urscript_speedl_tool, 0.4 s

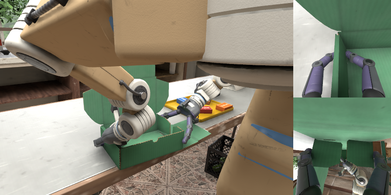R 89 349 663, -70 55 -46, 55 0 -83, 126, tips 0 -85 140, 0 87 139. L -116 361 587, -43 65 63, 84 5 54, 13, tips 0 16 145, 0 -14 145. Base. Camera 1183, 1 32 95, 100 -4 0

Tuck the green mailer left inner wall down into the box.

speedl(in_tool([0.000, 0.001, 0.000, 0.00, 0.00, 0.00]), a=5) # right
rq_move(0) # right
set_thumb([0.000, 0.000, 0.000]) # right
set_index([0.000, 0.000, 0.000]) # right
speedl(in_tool([0.018, -0.001, -0.016, -0.08, -0.08, -0.09]), a=5) # left
rq_move(255) # left
set_thumb([0.000, -0.008, -0.004]) # left
set_index([0.000, 0.011, -0.008]) # left
set_base([0.000, 0.000, 0.000])
